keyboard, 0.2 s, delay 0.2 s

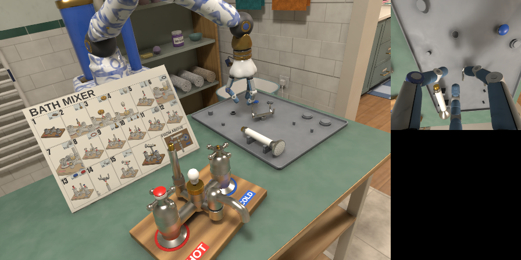R 125 399 830, 1 100 0, 100 -1 -5, 38, tips 0 -26 146, 24 14 147, -24 13 147. Base. Camera 498, -7 52 85, 99 13 0

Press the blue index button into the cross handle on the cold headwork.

> d22 f15 w44 q3 x1
